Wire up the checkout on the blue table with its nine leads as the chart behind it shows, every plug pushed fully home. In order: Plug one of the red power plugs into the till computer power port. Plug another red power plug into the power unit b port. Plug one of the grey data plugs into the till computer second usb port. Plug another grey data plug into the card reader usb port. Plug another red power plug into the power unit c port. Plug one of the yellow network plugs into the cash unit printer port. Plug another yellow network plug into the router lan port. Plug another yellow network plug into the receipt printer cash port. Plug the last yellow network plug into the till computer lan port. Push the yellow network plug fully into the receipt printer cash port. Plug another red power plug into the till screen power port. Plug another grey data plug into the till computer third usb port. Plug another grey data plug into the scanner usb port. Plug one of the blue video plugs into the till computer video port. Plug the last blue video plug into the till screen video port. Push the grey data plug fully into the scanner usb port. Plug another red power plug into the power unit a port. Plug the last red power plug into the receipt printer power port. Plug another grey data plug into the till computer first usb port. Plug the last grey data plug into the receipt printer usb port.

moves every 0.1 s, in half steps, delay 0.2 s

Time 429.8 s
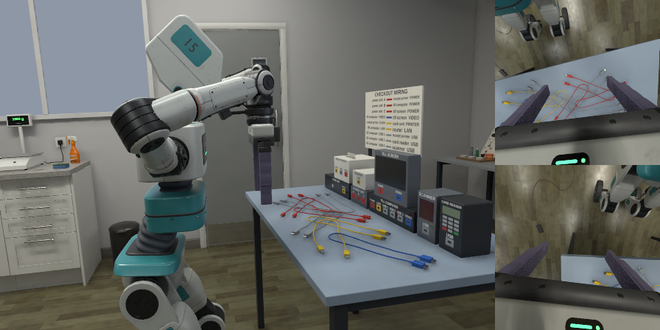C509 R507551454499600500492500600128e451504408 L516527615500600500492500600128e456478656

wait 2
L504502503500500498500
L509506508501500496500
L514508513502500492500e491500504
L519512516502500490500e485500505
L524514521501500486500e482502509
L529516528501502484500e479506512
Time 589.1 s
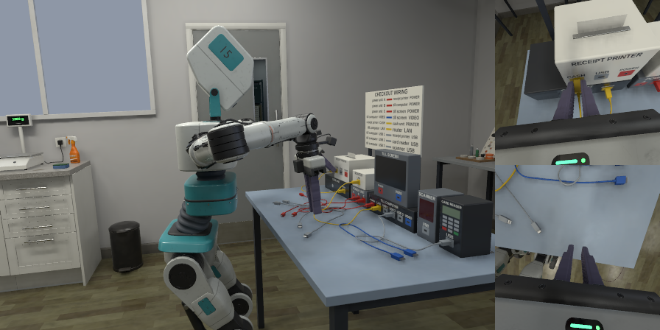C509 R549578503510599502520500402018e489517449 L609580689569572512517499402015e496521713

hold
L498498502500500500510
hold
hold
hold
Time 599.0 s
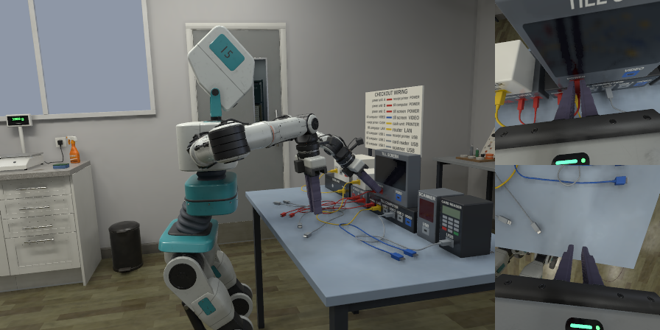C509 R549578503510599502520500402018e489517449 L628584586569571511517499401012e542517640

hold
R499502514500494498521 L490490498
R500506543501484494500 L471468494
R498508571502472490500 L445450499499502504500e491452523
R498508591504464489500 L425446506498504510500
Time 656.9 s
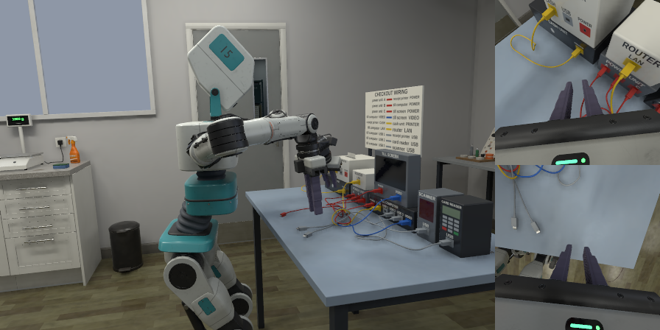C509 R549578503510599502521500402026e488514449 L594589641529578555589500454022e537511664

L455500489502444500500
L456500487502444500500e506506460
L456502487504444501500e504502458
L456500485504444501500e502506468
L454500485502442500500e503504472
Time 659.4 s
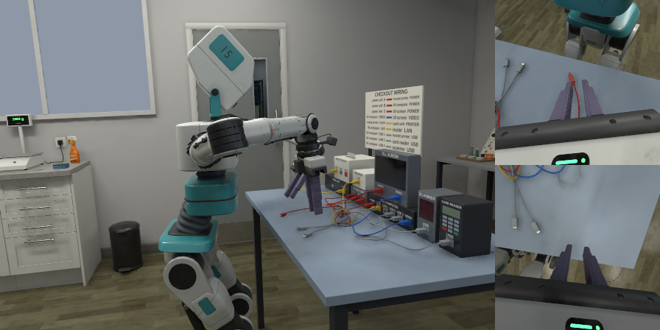C509 R549578503510599503521500402026e488514449 L541594614446571455436500577022e524522692

L502528498498482500500
L502512498500492500500
hold
L500500500
hold
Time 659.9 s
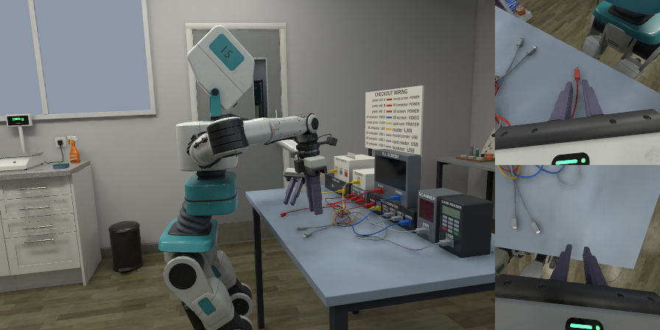C509 R549578503510599502521500402026e488514449 L540601612459570442418500557022e518524699

L495502493505502495500
L485504481513502484500
L479504469521502478500
L476506467521504476500
L478510469521504476500
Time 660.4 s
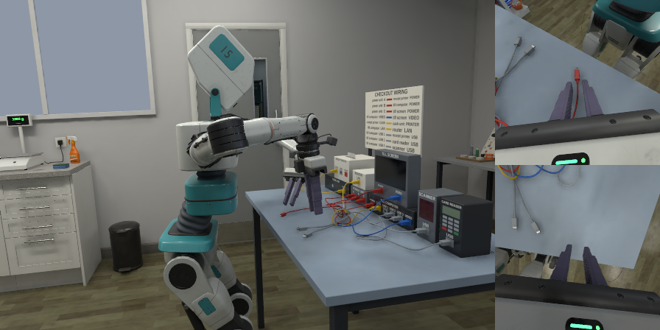C509 R549578503510599502521500402026e488514449 L538601609464577447419502558022e519519697

L481516472521504476500
L484522477516502481500e520476469
L491526486e513506486
L495520493e507514497
hold
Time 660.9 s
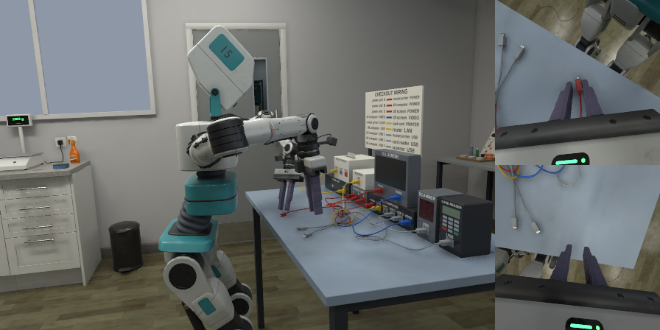C509 R549578503510599502521500402026e488514449 L533606601480591463421507562022e524512690

L500502500
L500500500500500500478
hold
hold
hold
hold
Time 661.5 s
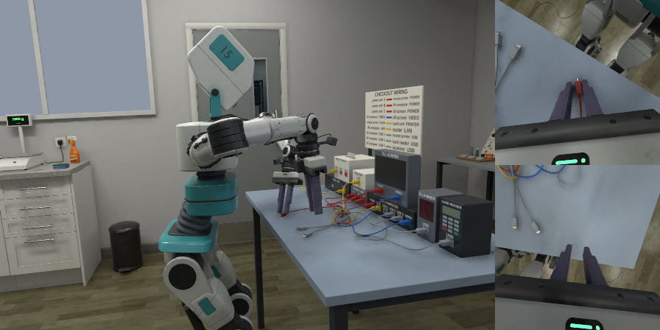C509 R549578503510599502521500402026e488514449 L533608601480591463421507561022e524513689

hold
hold
hold
L508482510
L518460522
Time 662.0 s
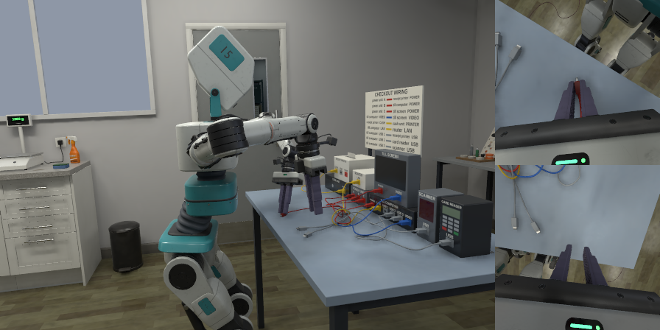C509 R549578503510599502521500402026e488514449 L533608601480591463421507561012e524513689

L526442532500502500500
L528432536500506500500
L521446531500520502500
L512464523500536502500
L510472520502548500500e519492477
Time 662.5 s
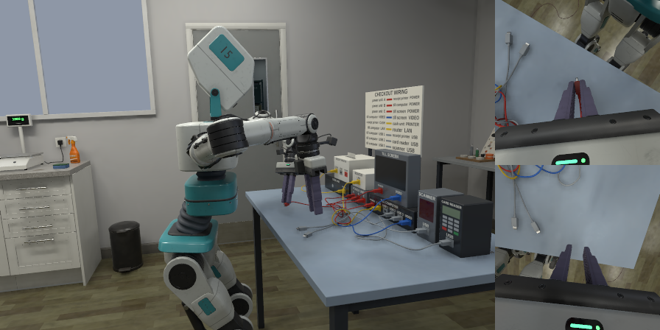C509 R549578503510599502521500402026e488514449 L538596607479591463423508563012e519510695

L512470523502554500500e524490470
L513470525502558500500e525492468
L515472527502558500500e525494464
L519472528502558500500e523494466
L521474531502560500500e523494464
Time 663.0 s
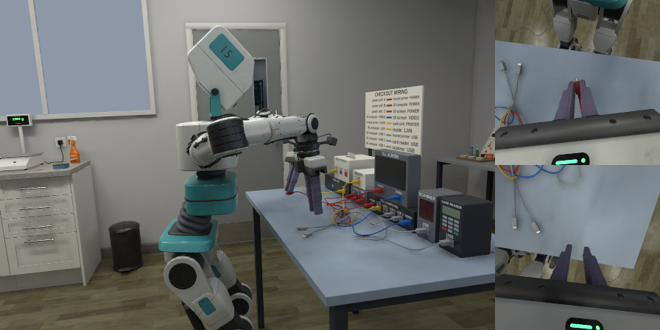C509 R549578503510599502521500402026e488514449 L541587614465591476458507590012e523509690

L524482533502560500500e524496462
L528492534502558500500e521498463
L530494536502558500500
L532494537502558500500
L533496537502558498500
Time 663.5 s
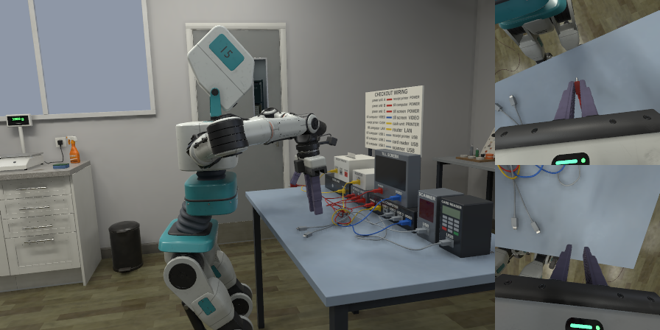C509 R549578503510599502521500402026e488514449 L548581624457590502518506598012e530508679

L533496537502560498500
L532496537500560498500e505492485
L533496537500558498500e498478487
L533494537502558498500e496472487
L534494535502558498500e495480495
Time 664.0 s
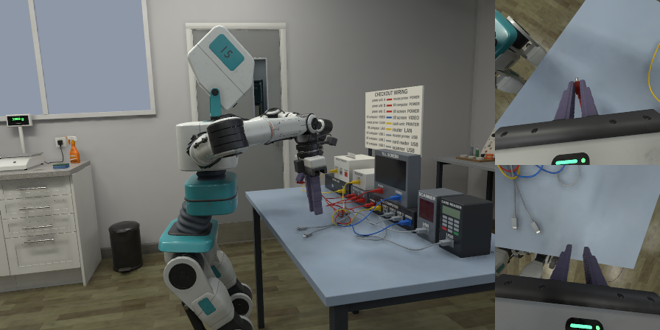C509 R549578503510599502521500402026e488514449 L557579634466590525568505574012e532506674

L536494536500560498500e493486505
L536496536500558498500
L536494534502558498500
L537494530502558498500
L539494530500558498500
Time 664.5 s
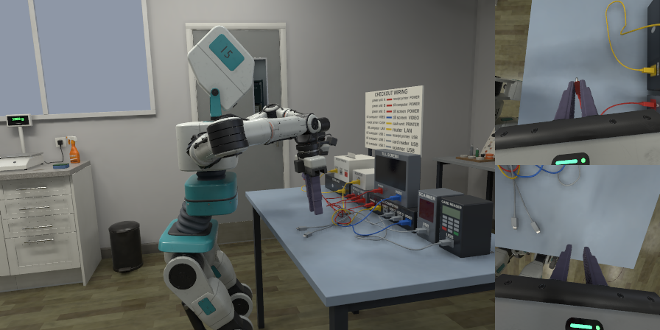C509 R549578503510599502521500402026e488514449 L566578643483590540595504532012e531503674

L539496530500560498500e480492531
L540496526500558498500
L540496524500558498500
L542496523500558498500
L543496521500558498500
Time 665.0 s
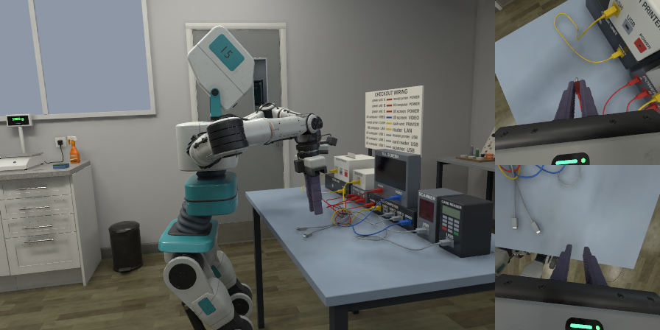C509 R549578503510599503521500402026e488514449 L577576652511590542596502471012e525502684

L544496517500558498500
L544498515498560498500
L543500510498560500500
L543502508500558500500
L544504507500556498500
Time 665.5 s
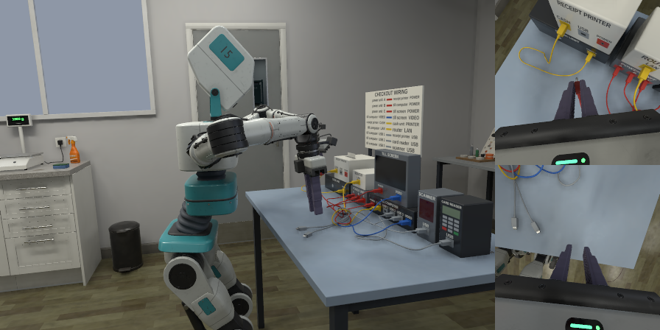C509 R549578503510599503521500402026e488514449 L589576658533590529565501424012e517506695

L542506504498554498500
L540506504498544498500
L540508504498534498500
L546510505500520498500
L551512508
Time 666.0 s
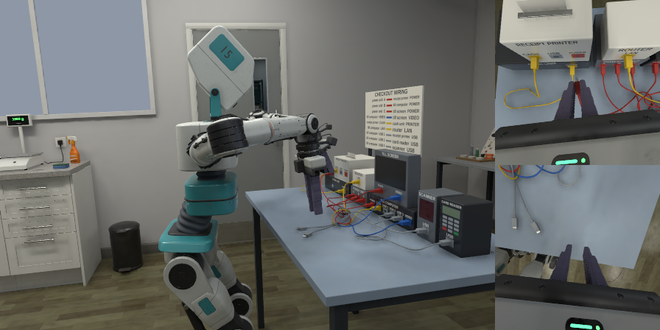C509 R549578503510599502521500402026e488514449 L601577659544589510523500403012e514511700

L536508505500500500500
Le505494493
hold
hold
hold
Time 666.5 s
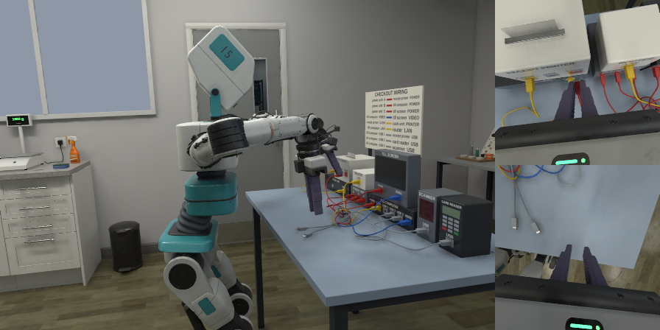C509 R549578503510599502521500402026e488514449 L609579661544589508517500402012e517512697

hold
L507500504499500504500
L515500505499502506500
L516500503
L514500503
